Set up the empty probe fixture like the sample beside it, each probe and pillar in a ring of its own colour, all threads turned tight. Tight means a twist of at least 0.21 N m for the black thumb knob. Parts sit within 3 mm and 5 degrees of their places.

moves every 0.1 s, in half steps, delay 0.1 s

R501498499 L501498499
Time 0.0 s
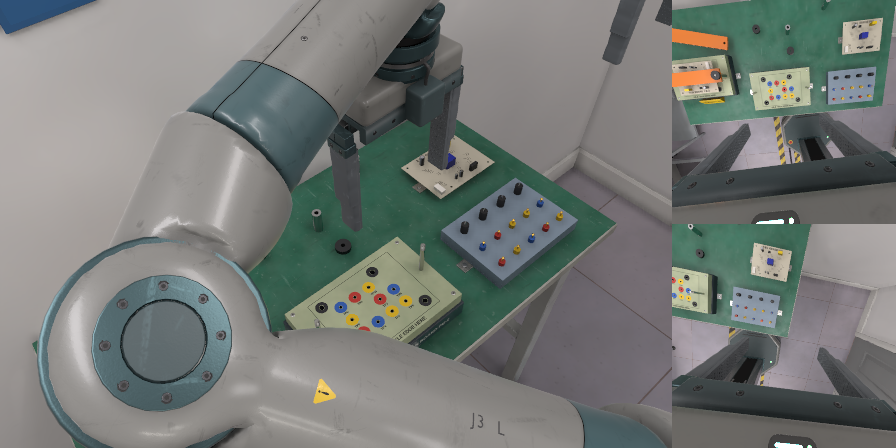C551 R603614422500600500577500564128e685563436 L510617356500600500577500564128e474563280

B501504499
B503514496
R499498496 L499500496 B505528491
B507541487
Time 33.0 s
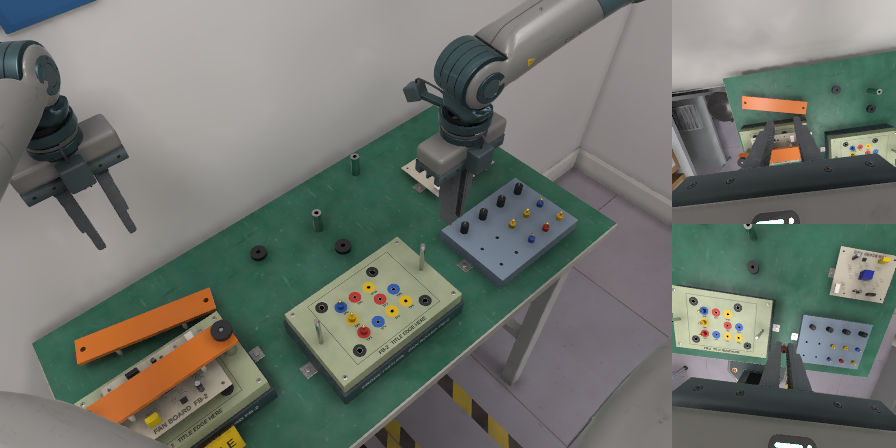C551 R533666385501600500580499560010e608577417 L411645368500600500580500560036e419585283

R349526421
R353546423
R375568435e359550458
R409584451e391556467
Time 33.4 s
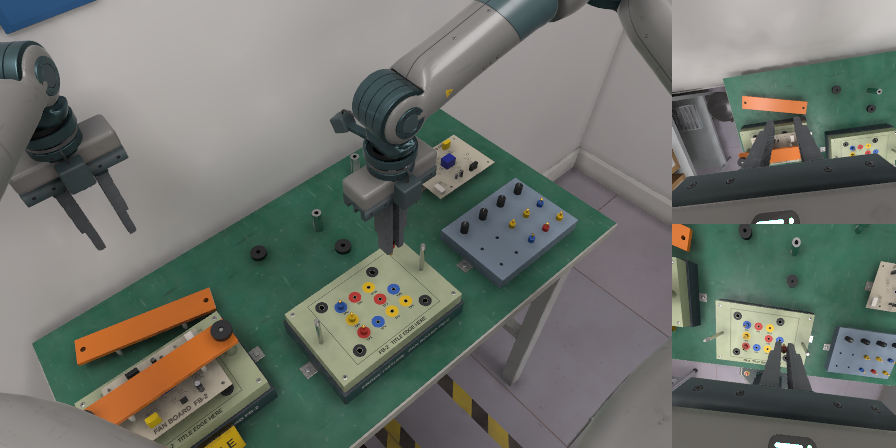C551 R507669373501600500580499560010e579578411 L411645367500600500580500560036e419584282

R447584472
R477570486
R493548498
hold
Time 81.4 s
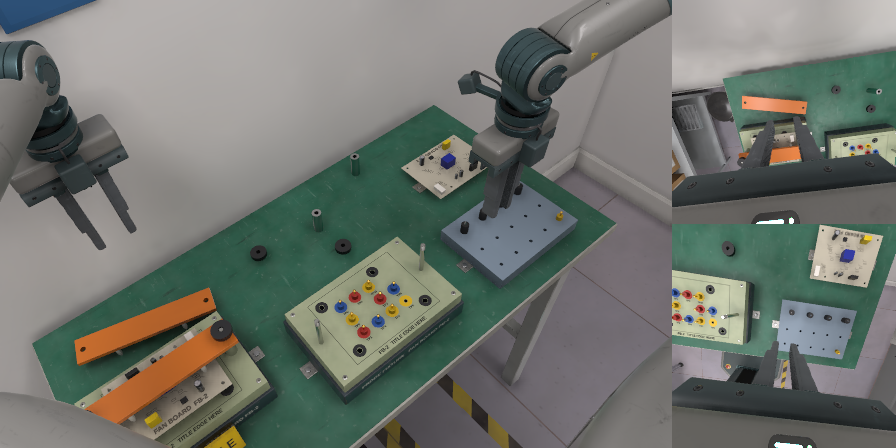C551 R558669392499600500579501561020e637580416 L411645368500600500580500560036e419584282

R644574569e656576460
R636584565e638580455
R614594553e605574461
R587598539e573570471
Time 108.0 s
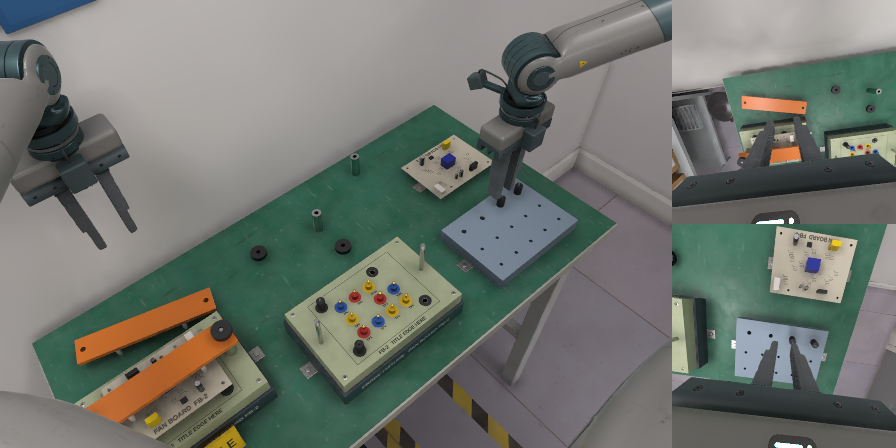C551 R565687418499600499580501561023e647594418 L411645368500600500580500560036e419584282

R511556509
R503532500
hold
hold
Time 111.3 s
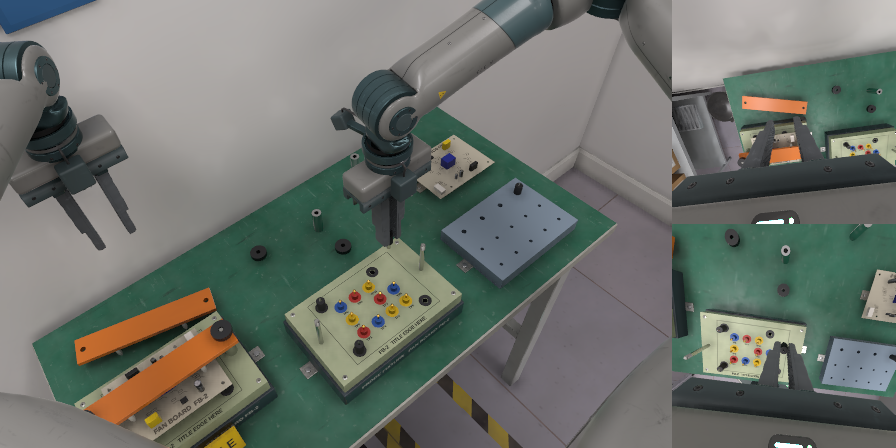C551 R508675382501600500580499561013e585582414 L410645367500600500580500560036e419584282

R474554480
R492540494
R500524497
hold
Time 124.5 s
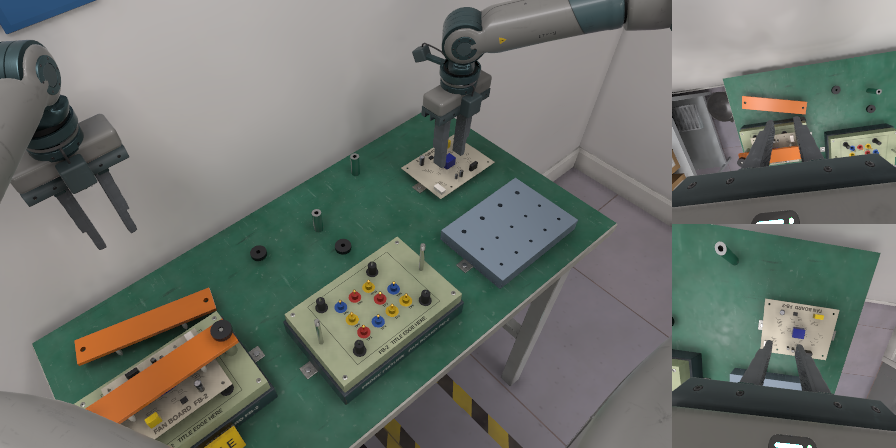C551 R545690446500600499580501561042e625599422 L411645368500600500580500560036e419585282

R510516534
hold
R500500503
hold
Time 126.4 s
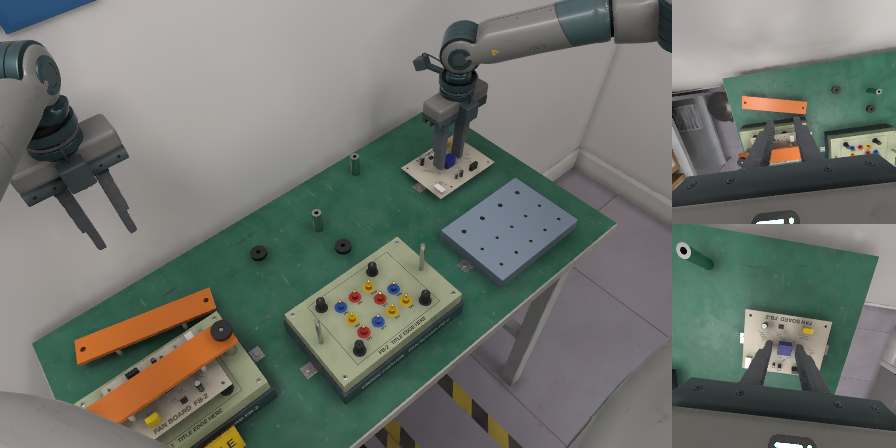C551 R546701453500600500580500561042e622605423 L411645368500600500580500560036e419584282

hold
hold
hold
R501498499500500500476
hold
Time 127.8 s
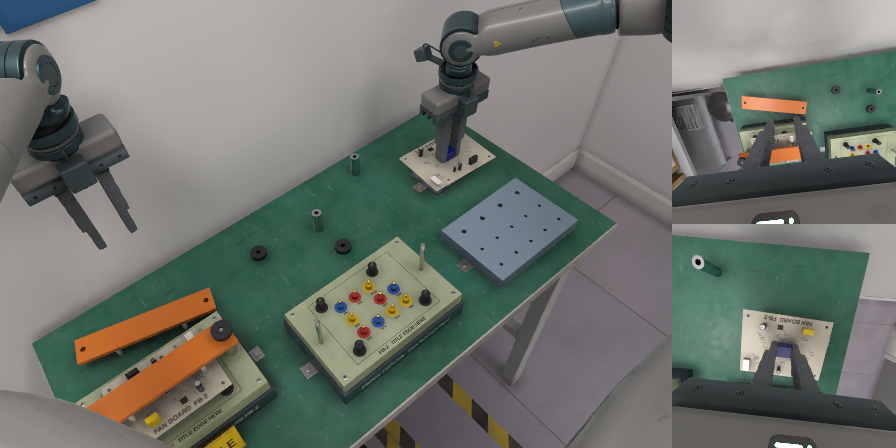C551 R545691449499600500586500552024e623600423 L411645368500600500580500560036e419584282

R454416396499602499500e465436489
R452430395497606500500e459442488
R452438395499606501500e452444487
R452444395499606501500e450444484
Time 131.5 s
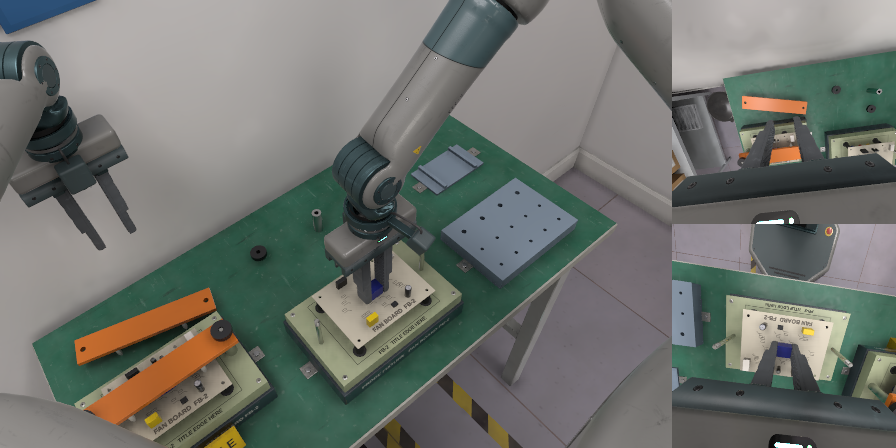C551 R503682362500600500420500440024e561559391 L411645368500600500580500560036e419585283

R503500500
R503504500
R503508500
R501510499
R501512499
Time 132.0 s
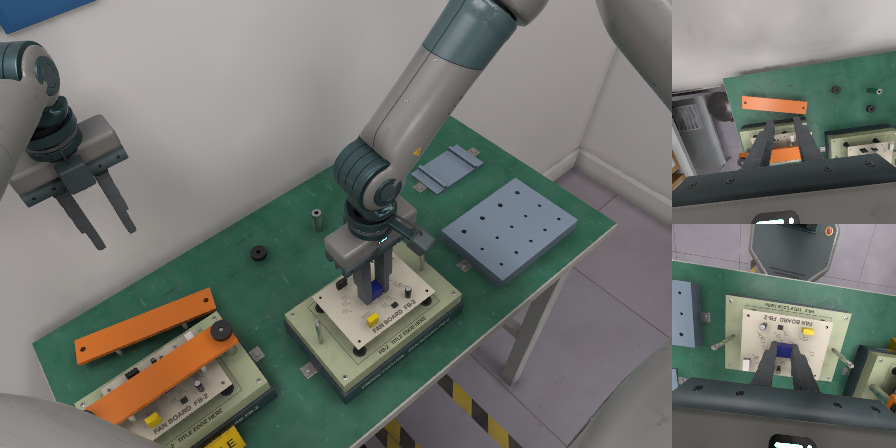C551 R503683362500600500420500440024e561560391 L411645368500600500580500560036e419585283

hold
hold
hold
hold
R503498500501500501512
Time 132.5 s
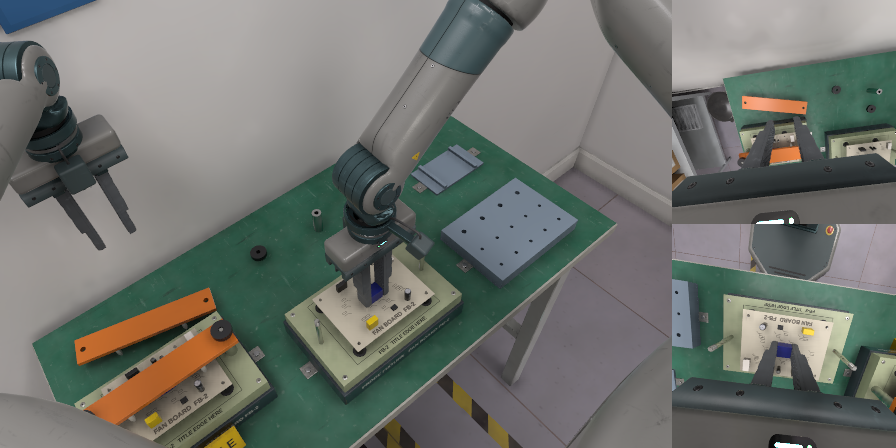C551 R503685362500600500420500440024e560561391 L411645368500600500580500560036e419585283

hold
hold
hold
R501484499
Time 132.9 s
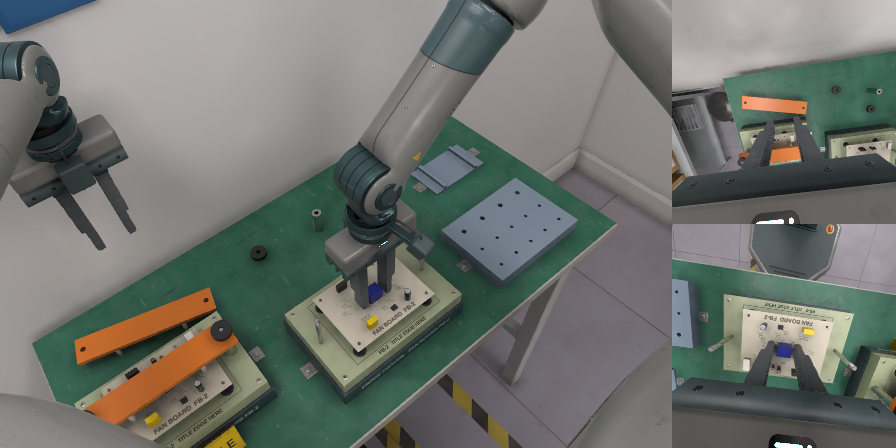C551 R503685363500600500420500440036e560561391 L411645367500600500580500560036e419585283

R501462499
R501442518500488500500
R500434554500466500500
R499444593500440500500
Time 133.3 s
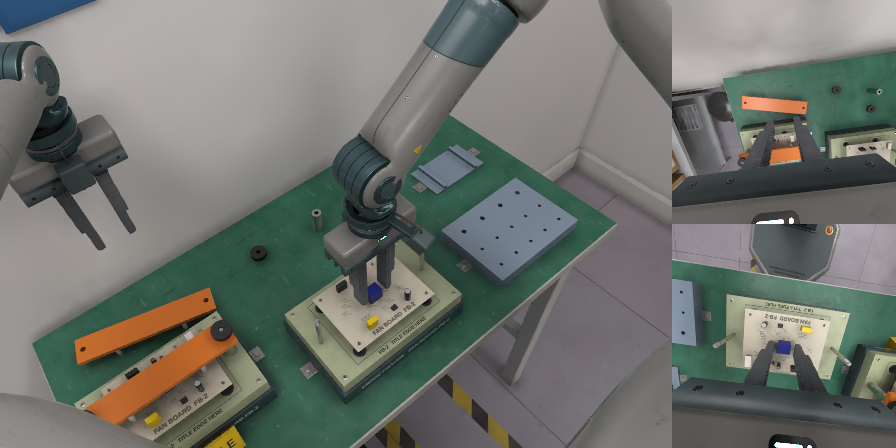C551 R502680363500600501421500439036e562558391 L410645367500600500580500560036e419585283

R498466619500418500500
R497490633500404500500
R495506637500396500500e545578567
R494516638501394499500
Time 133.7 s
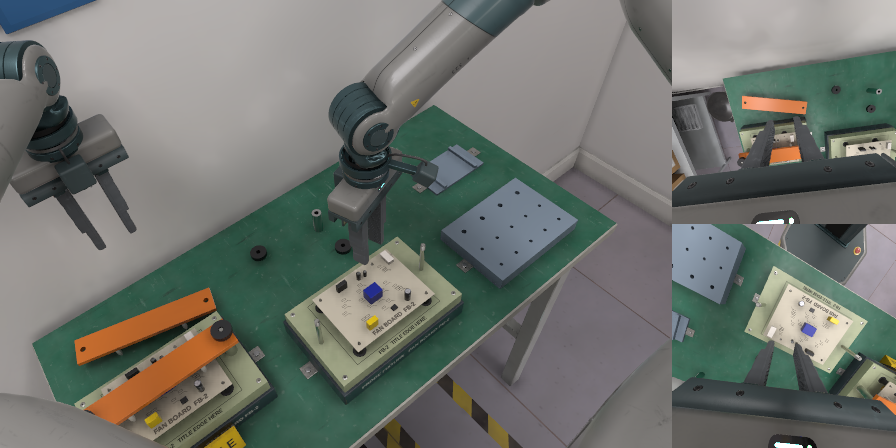C551 R502674380500600500451500413036e573564401 L411645368500600500580500560036e419585283

R495520637503392500500
R495524637503394500500
R497528639501394501500
R495530640500394500500
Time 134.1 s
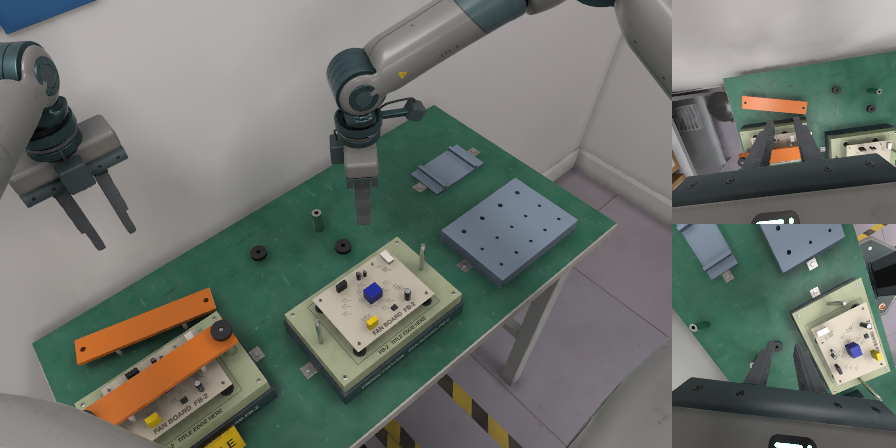C551 R500677402500600500509500400036e579577410 L410645367500600500580500560036e419584282

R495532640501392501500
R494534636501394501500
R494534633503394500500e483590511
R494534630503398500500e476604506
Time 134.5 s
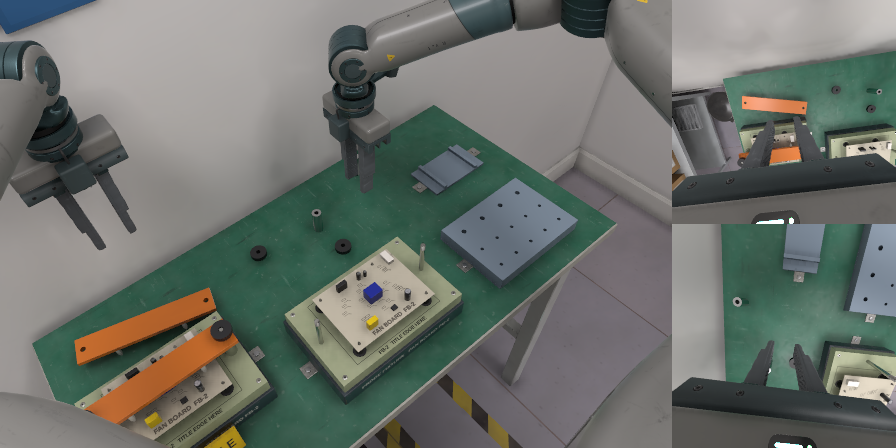C551 R499682425500600499564500423036e581591415 L411645368500600500580500560036e419584282

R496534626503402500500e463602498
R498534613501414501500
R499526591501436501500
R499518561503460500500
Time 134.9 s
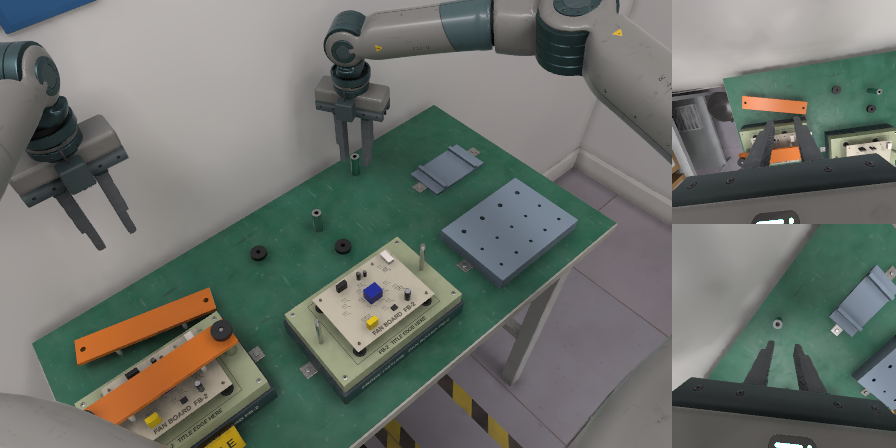C551 R498688447500600499595500468036e577606416 L411645368500600500580500560036e419585282

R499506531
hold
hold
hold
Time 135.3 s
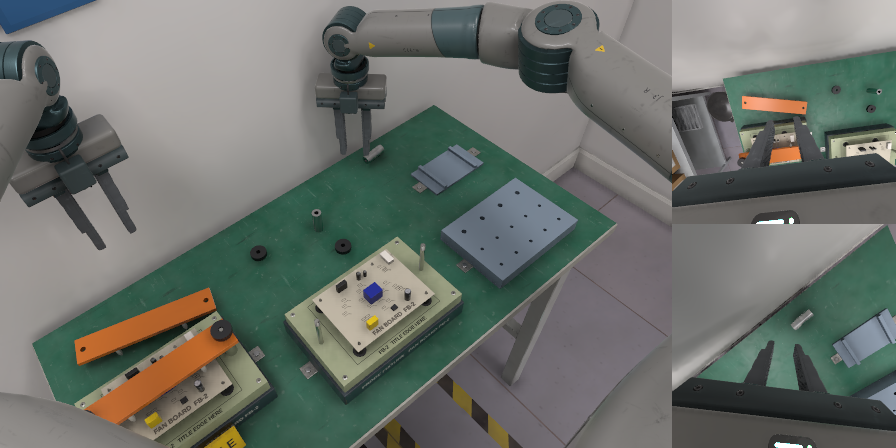C551 R498690454500600500599500485036e572610414 L411645368500600500580500560036e419584282

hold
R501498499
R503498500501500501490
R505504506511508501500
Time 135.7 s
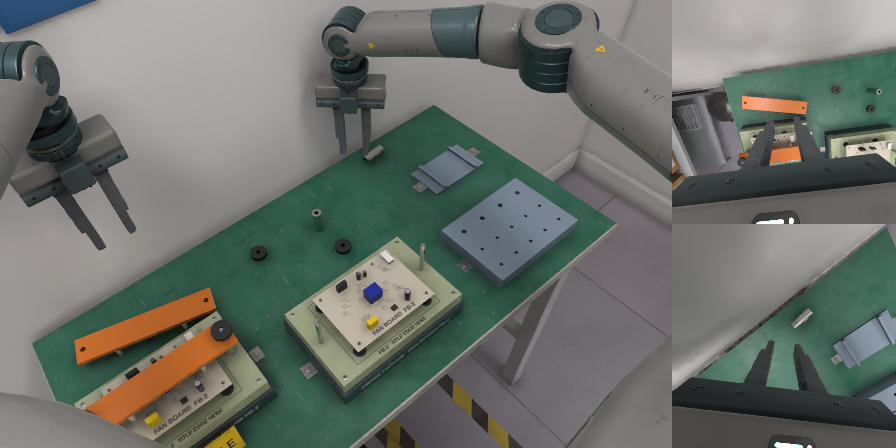C551 R498690454500600500599500485036e572610414 L411645368500600500580500560036e419585282

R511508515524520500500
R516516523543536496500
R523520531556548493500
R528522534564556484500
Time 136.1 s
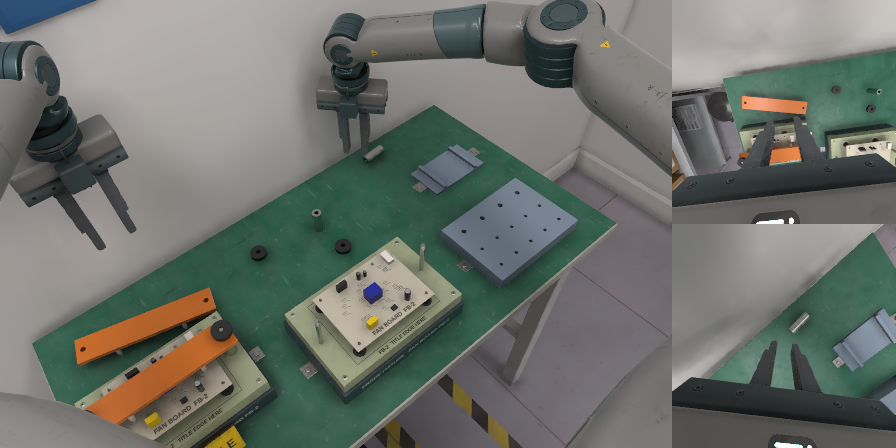C551 R499692457502599511597501476026e575608415 L411645368500600500580500560036e419585282

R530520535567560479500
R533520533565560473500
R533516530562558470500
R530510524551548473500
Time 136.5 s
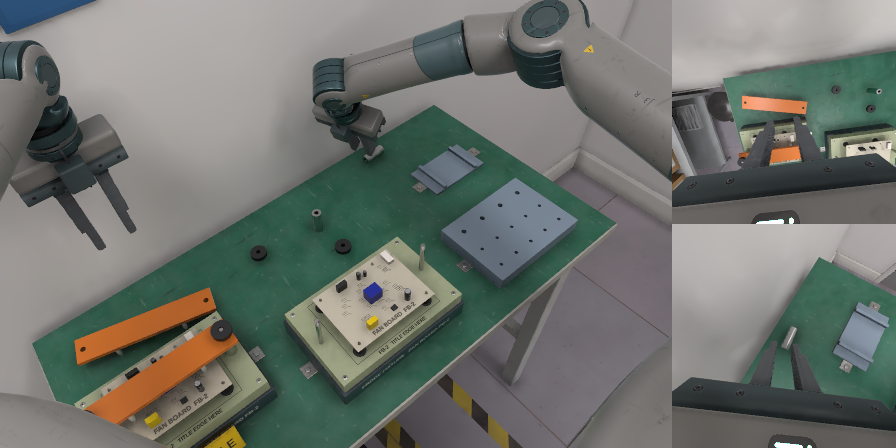C551 R503696462521588542585505447026e566607411 L411645367500600500580500560036e419585282

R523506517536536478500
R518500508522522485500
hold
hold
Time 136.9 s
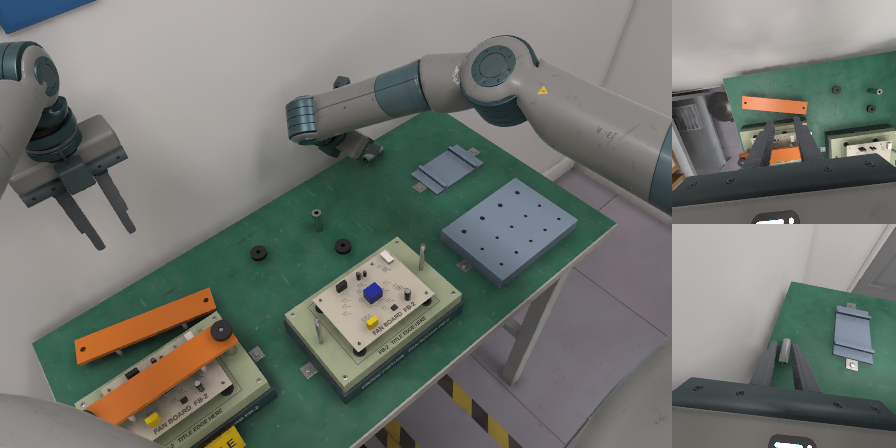C551 R507698466543572554572509431026e552615402 L410645368500600500580500560036e419584282

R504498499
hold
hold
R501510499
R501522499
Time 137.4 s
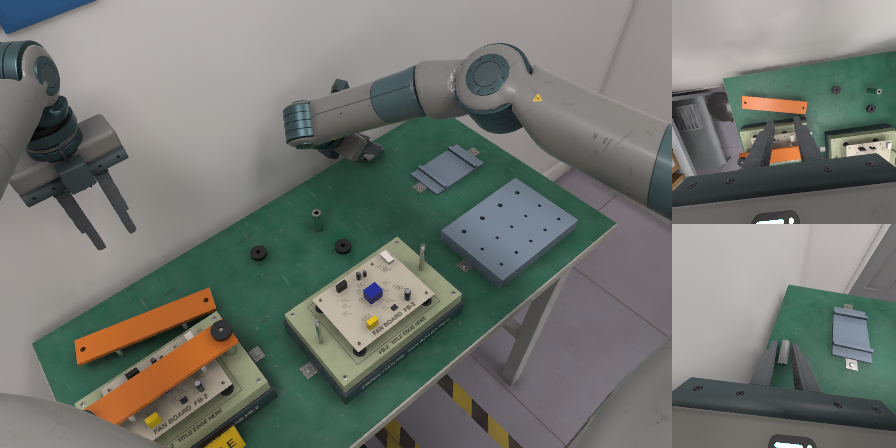C551 R507698466545571555571509430026e550616401 L411645368500600500580500560036e419584282

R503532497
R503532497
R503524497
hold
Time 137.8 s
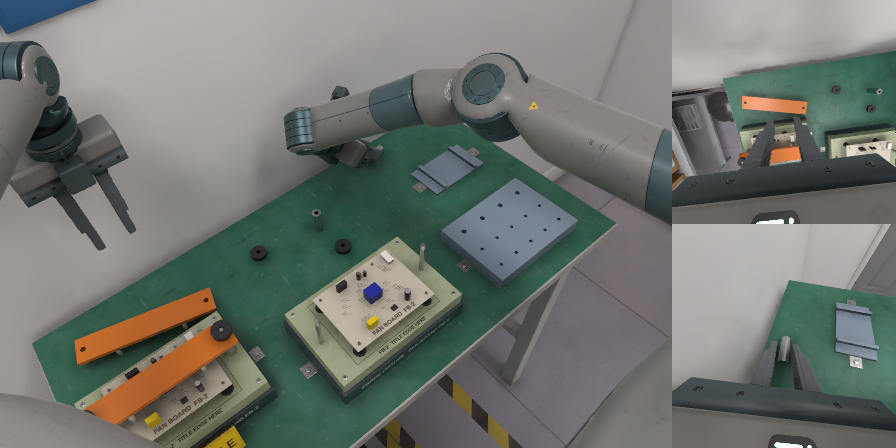C551 R507702466545571554571509430026e549620400 L411645368500600500580500560036e419584282

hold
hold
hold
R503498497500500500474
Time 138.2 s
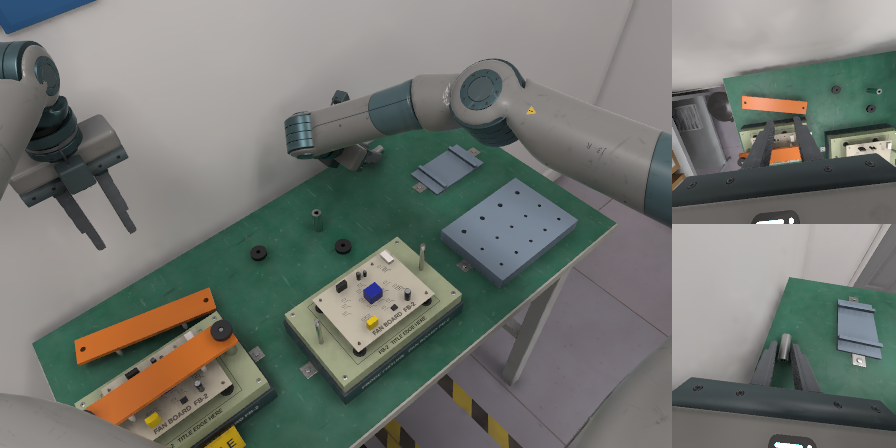C551 R507704466545571555571509430026e549621399 L411645367500600500580500560036e419584282

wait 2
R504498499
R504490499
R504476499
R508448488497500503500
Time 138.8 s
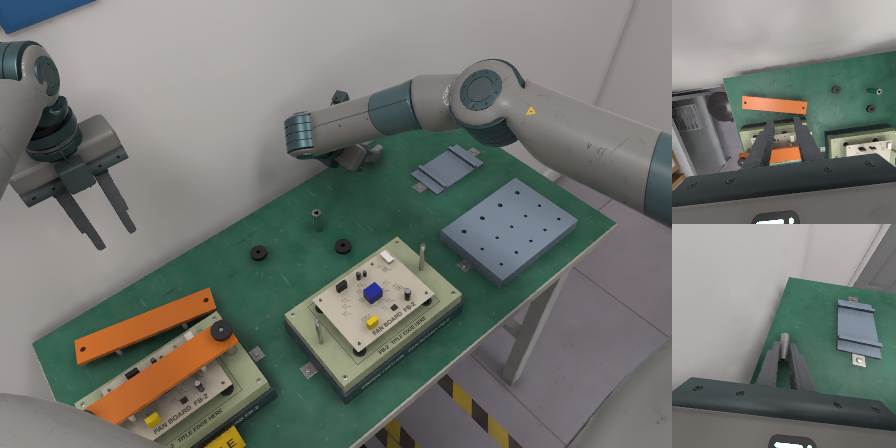C551 R507704466545571554571509430017e549621399 L411645368500600500580500560036e419584282

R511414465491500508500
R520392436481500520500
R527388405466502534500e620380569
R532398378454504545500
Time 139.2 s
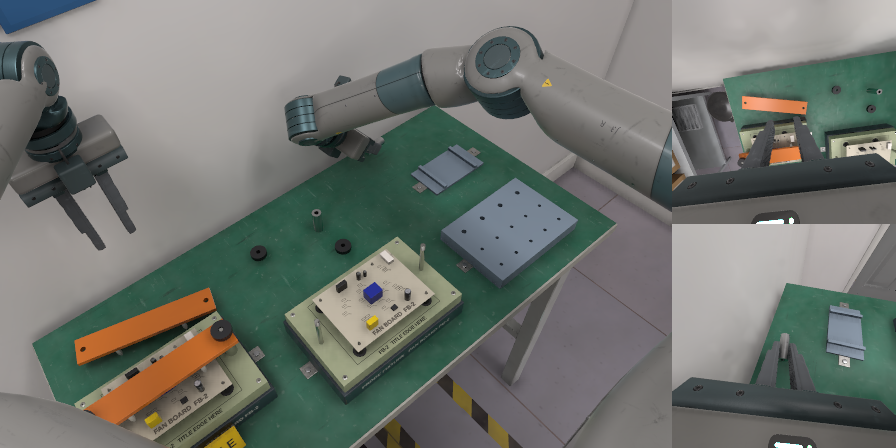C551 R508693462542574552571509430017e556609404 L410645368500600500580500560036e419584282

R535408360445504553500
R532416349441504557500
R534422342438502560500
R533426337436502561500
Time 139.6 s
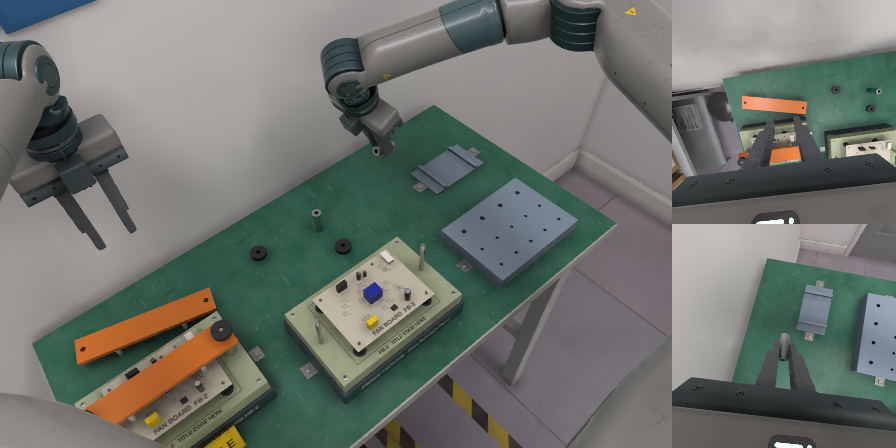C551 R512678441519594529567509427017e582593416 L411645368500600500580500560036e419585282

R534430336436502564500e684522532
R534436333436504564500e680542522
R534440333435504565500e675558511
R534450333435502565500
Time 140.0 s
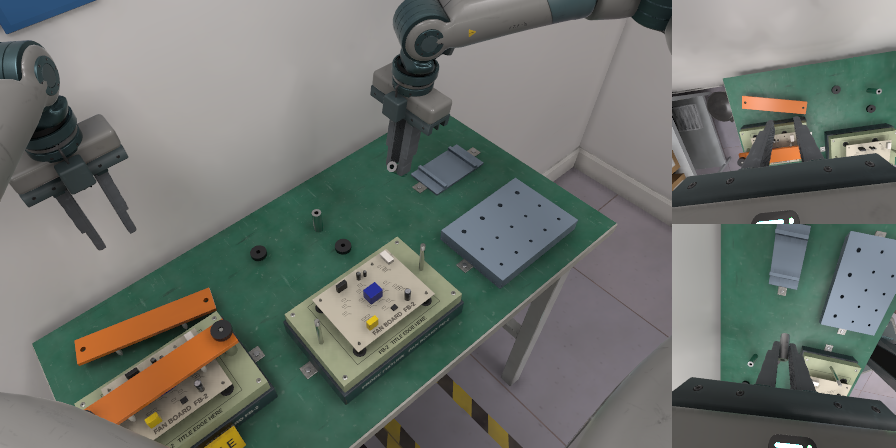C551 R517667415485599496564507423017e613594422 L411645368500600500580500560036e419585282

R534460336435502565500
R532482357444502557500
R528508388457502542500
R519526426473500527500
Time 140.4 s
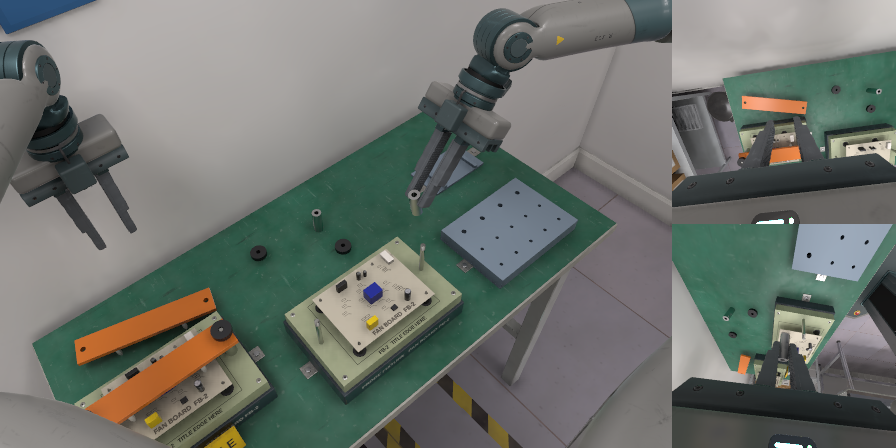C551 R523661389452581465561502421017e640607421 L411645368500600500580500560036e419585282

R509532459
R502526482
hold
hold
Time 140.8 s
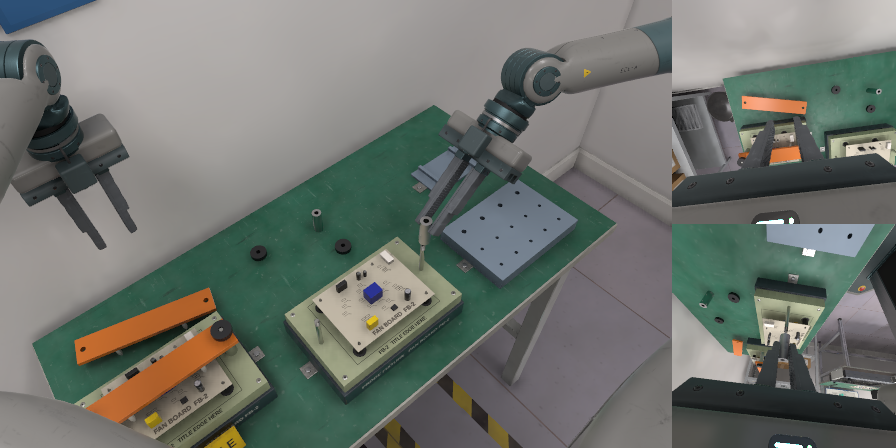C551 R525665379443570457561500421017e647616419 L411645368500600500580500560036e419585283

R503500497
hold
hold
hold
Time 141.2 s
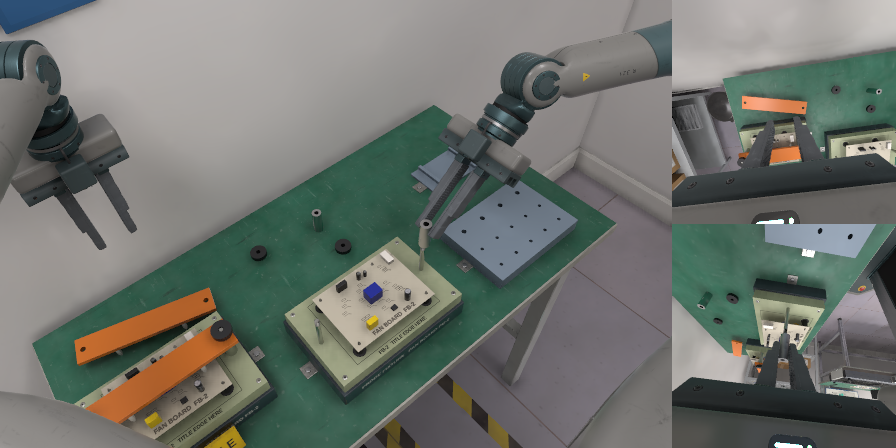C551 R525666379443570457561500421017e648617419 L411645368500600500580500560036e419585283

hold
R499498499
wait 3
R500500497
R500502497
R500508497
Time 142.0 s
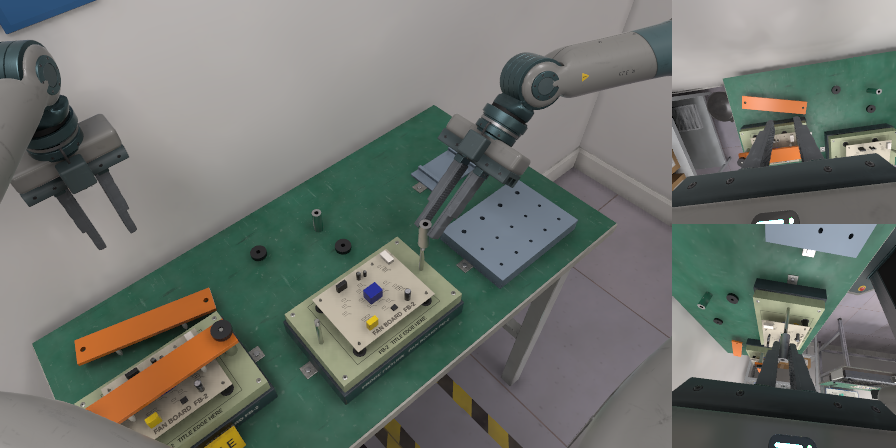C551 R525666379443570457561500421017e647617419 L411645368500600500580500560036e419585283

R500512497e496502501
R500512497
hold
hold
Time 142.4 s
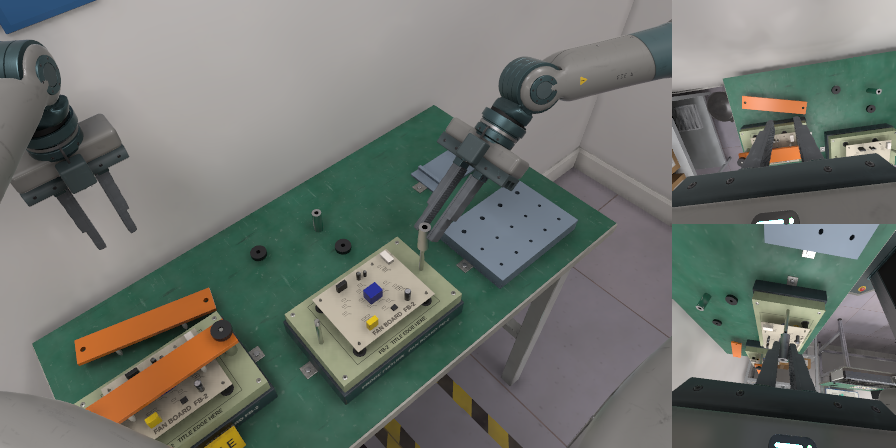C551 R524668379443570456561500421017e647617419 L411645368500600500580500560036e419584283

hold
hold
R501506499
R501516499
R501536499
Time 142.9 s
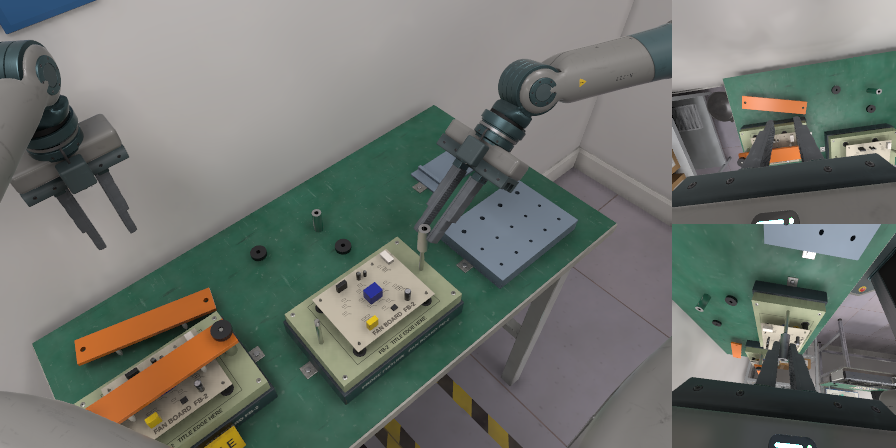C551 R524669379443570456561500421017e647617419 L411645368500600500580500560036e419584283

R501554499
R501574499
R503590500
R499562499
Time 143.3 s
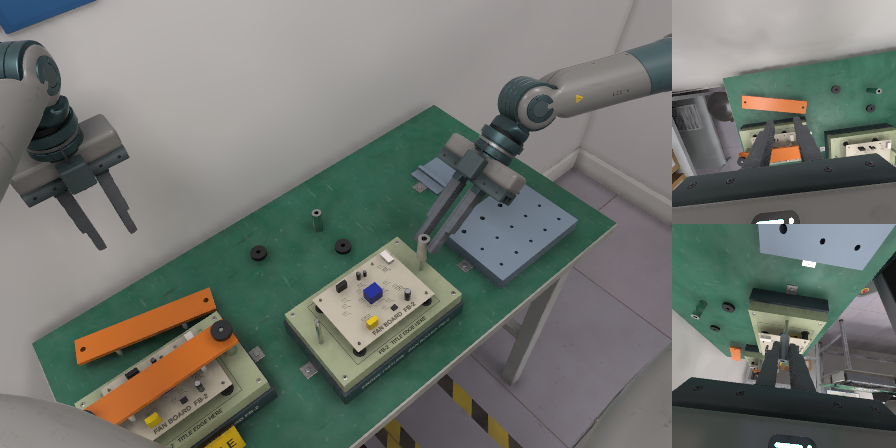C551 R524678379442569457561501421017e647621419 L411645367500600500580500560036e419585283

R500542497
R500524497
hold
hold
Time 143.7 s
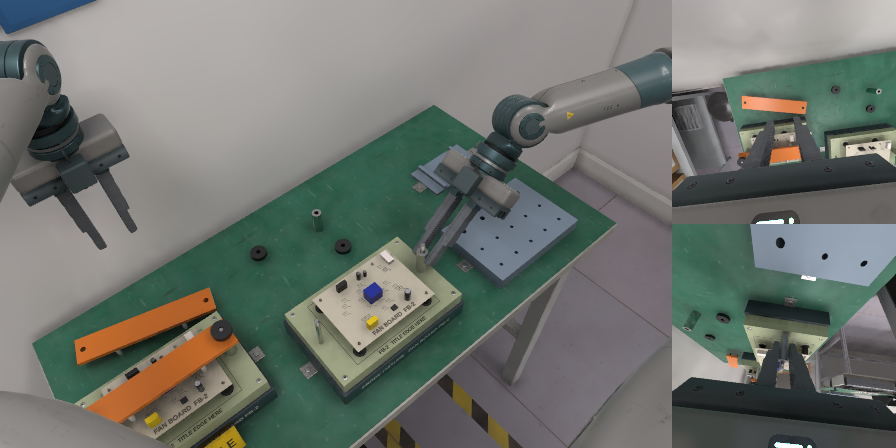C551 R524685379443570456561500421017e646625419 L411644368500600500580500560036e419584283

hold
hold
R500498497500500500540 L521512511
R500492497500500500540 L543528529
R500456497500500500540e498472504 L576550553
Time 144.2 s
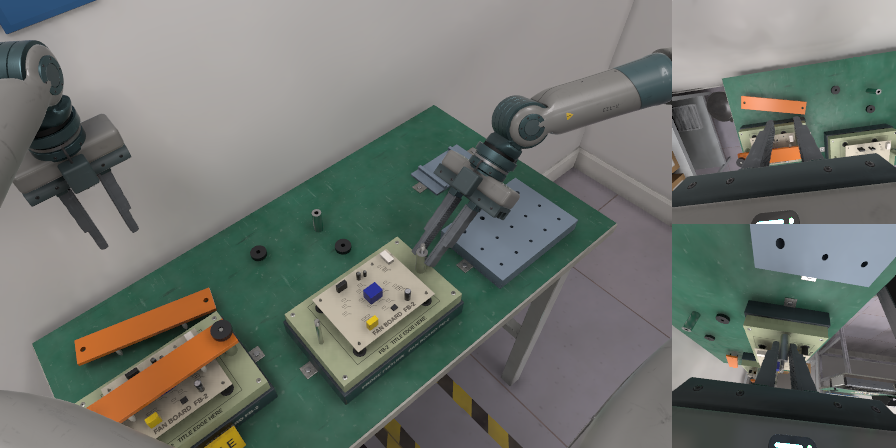C551 R524685379443570456561500421035e646626419 L412645368500600500580500560036e419585283

R506416503501500499510 L599564570e524520573
R524388527506500492500 L615574582e532522585
R547388552514500482500 L621578585e538526595
R573408583523500471500 L622578586e545534603
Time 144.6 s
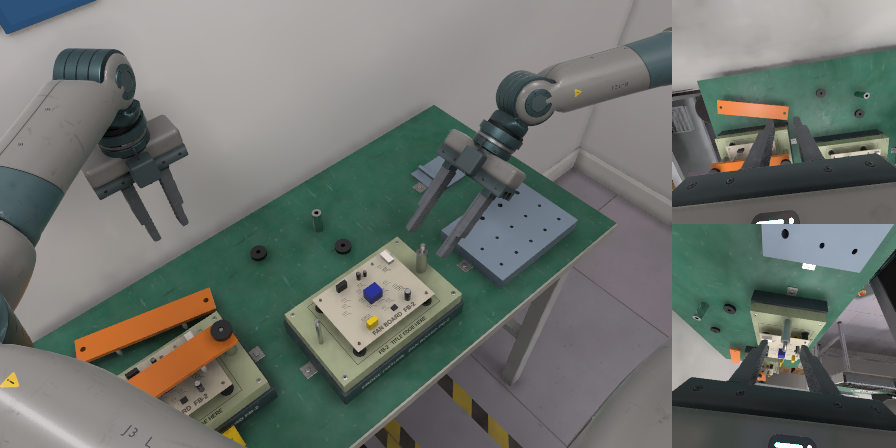C551 R526673381445572458561500421060e647619419 L428656380500600500580501560036e422587293

R592434606529500463500 L622580586e551538603
R605456621533500456500 L621580585
R612470628536500453500 L621582585
R615478631538500452500 L621580585
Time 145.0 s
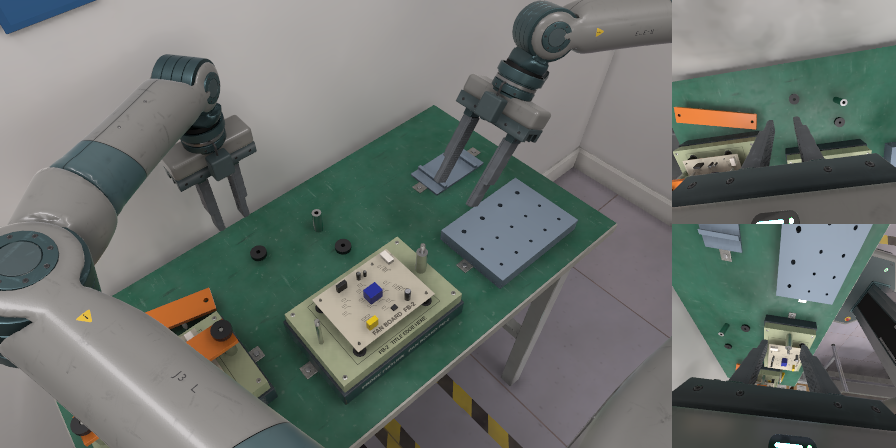C551 R540662398461587470561500421060e652606418 L447670394499600499580501560036e430593309

R616484633538500449500 L621580585e579550601
R613488630536500451500 L617576583e588550602
R605492621535500455500 L608572577e588548590
R586494597529500463500 L589558562
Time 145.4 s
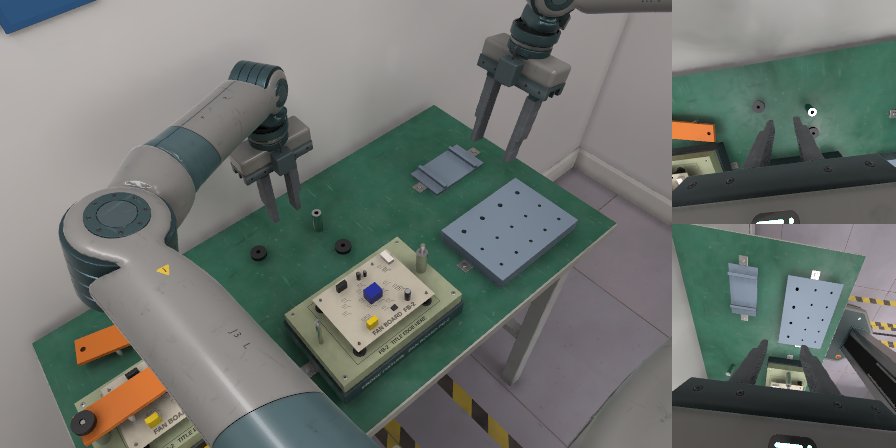C551 R559659420485598489561500421060e653599416 L467683409500600499580501560036e442600326

R562496571521500473500 L566544545
R536496540 L540524526
R516498518
hold
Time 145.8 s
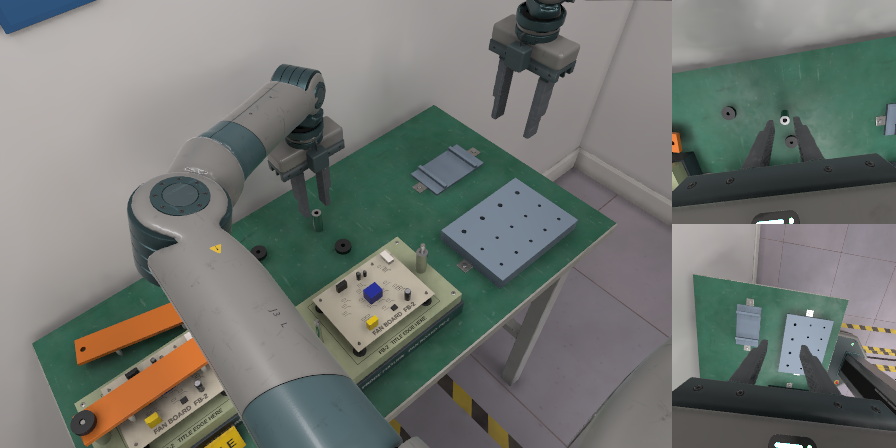C551 R569659431499600499561500421060e653596416 L478690416500600499580501560036e452606336

hold
hold
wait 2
L497498497
R497498497 L496498496
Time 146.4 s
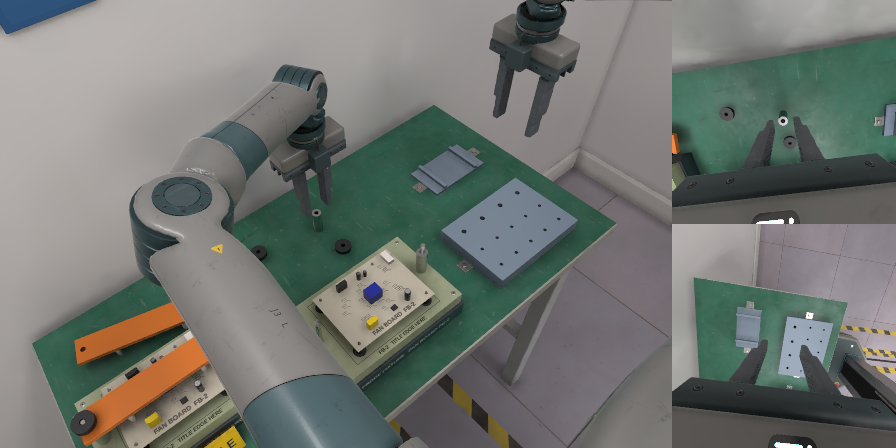C551 R569659432500600500561500421060e653596416 L478690416500600500580500560036e453607336

hold
hold
hold
hold
L500516497
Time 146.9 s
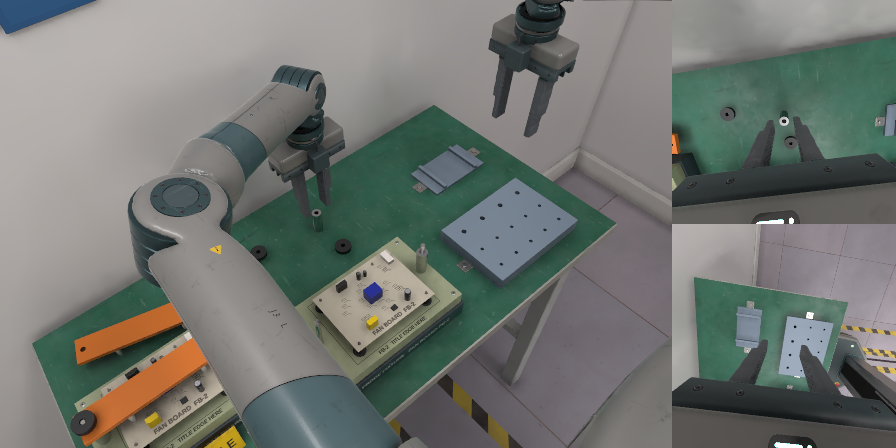C551 R569659432500600500561500421060e653596416 L478690416500600500580500560036e453607336

L500534497
L500548497
L500548497
L500532497
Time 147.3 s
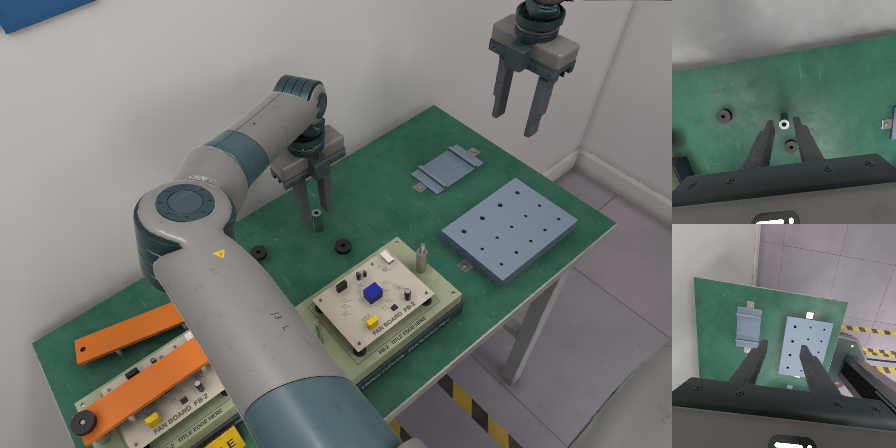C551 R569659432500600500561500421060e653596416 L478696416500600500580500560036e453610336

hold
hold
hold
hold
L500498497500500500465
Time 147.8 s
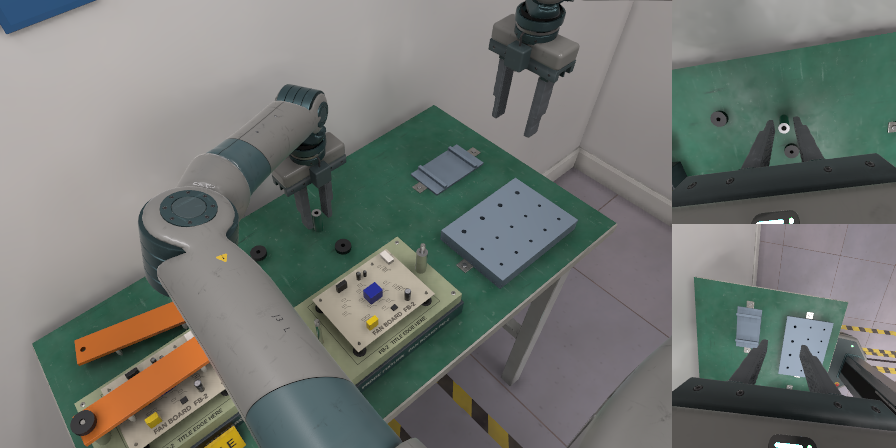C551 R569659432500600500561500421060e653596416 L478699416500600500580500560036e453612336

hold
hold
hold
L500492497
L500480497
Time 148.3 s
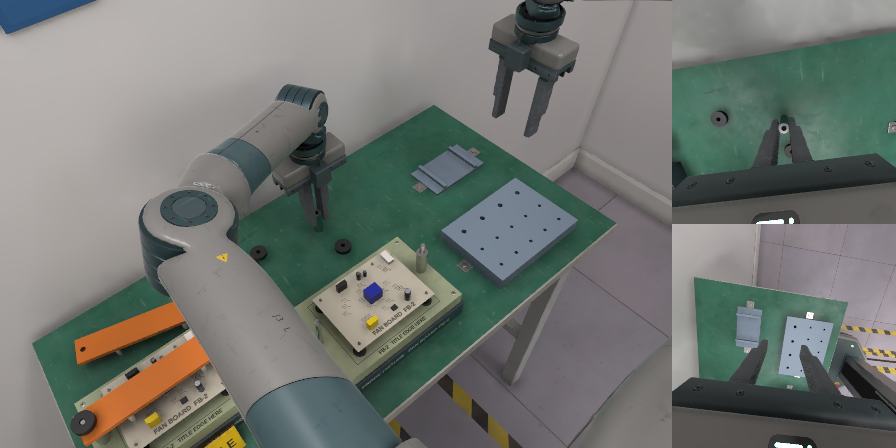C551 R569659432500600500561500421060e653596416 L478699416500600500580500560017e453612336

L499454487e493470493
L501418469e477446478
L503392441e458428460
L504384410e440420438
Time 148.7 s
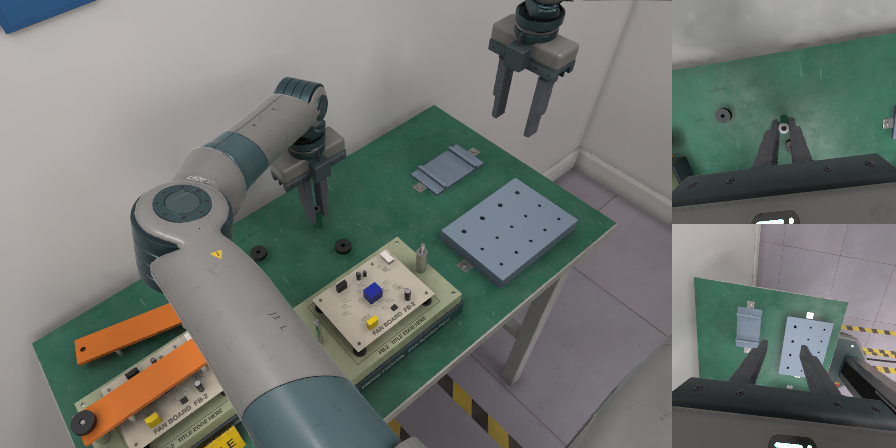C551 R569659432500600500561500421060e653596416 L478694415499600500580500560017e452608335

L505392384e433420423
L506404367
L508416357
L508426352
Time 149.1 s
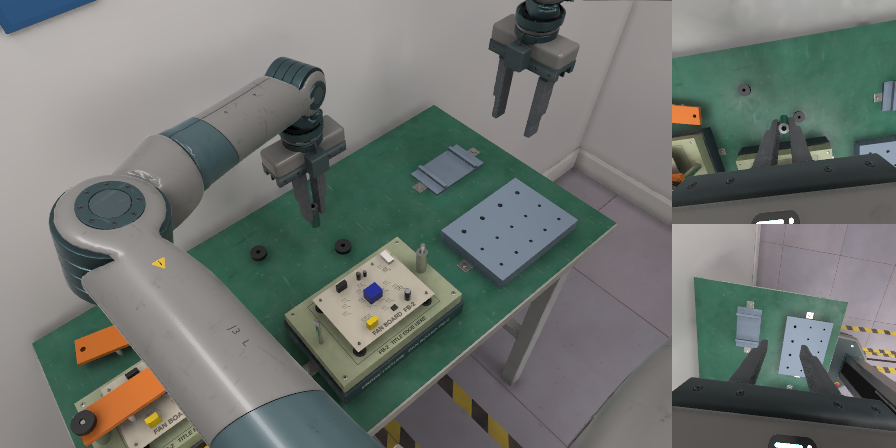C551 R569659432500600500561500421060e653596416 L478676399499600501580500560017e441594323

L508434346
L508442343e444456397
L508454340e448462396
L507466339e452468395
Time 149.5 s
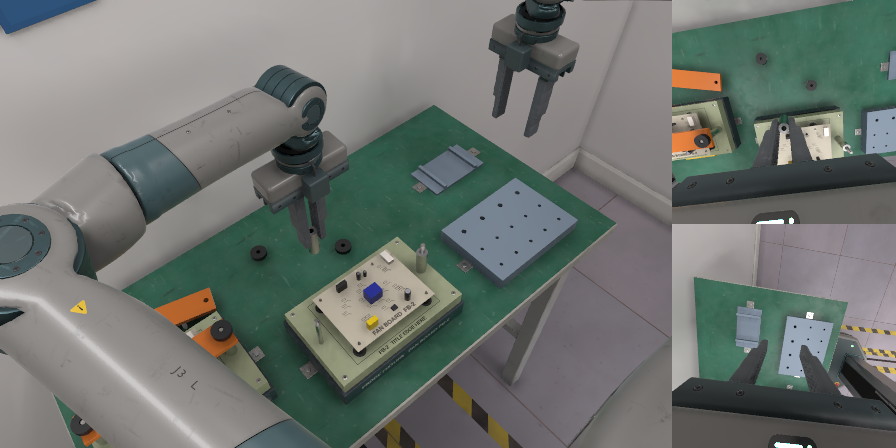C551 R569659432500600500561500421060e653596416 L480665375499600501580500560017e430586306

L508484352
L505508378
L504526415
L503532453
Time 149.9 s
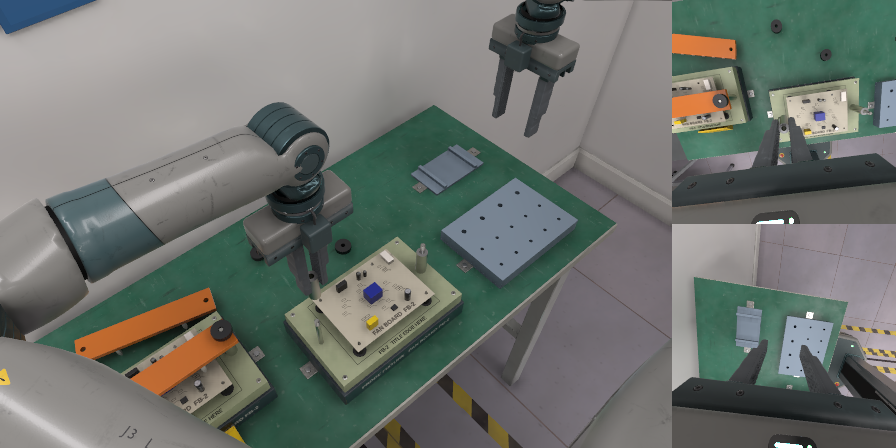C551 R569659432500600500561500421060e653596416 L481661351499600501580500560017e423582290

L502526479
hold
hold
hold
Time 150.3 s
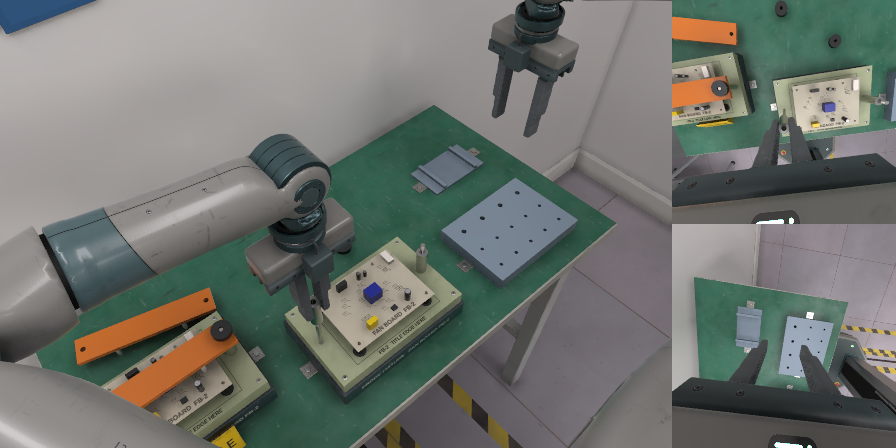C551 R569659432500600500561500421060e653596416 L481666346500600500580501560017e421584288

hold
R500498497 L499500499
L499502499
L499508499
L499516499
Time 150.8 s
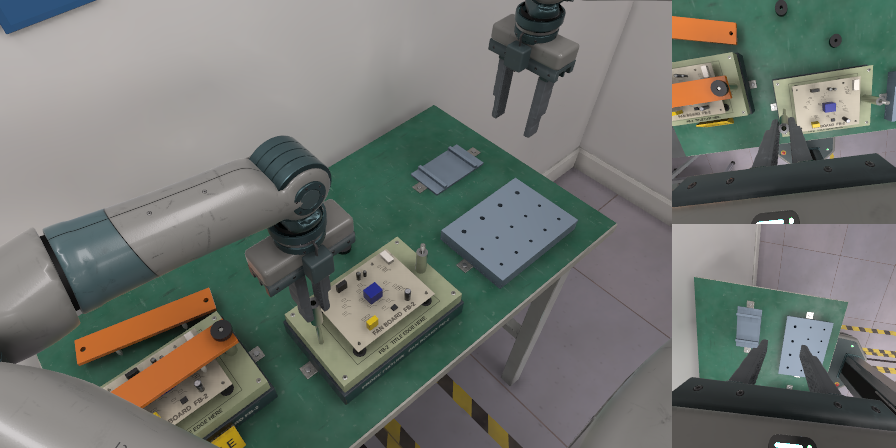C551 R569659432500600500561500421060e653596416 L481666346500600500580500560017e421584288

L501536499
L501558499
R500498497 L501574499
L500578497
